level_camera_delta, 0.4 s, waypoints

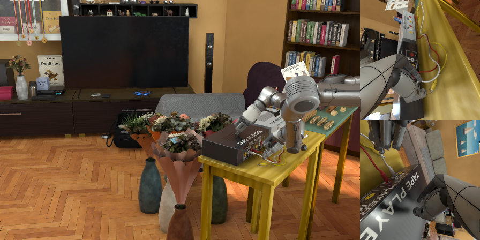R 297 684 1778, -48 82 30, -53 0 -85, 7, tips 16 34 134, 17 67 135, 7 47 81, -11 43 71. L 403 740 1637, -56 82 11, -18 0 -98, 11, tips 15 -32 134, 16 -70 136, 7 -47 80, -11 -44 71. Base. Camera 795, 0 33 94, 100 -1 0

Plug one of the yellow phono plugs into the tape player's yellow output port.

R500500500500500500499t500500500i500501500m500500499r500500500 L486511482500500500499t500500500i500500500m500499500r500500500 B500500500
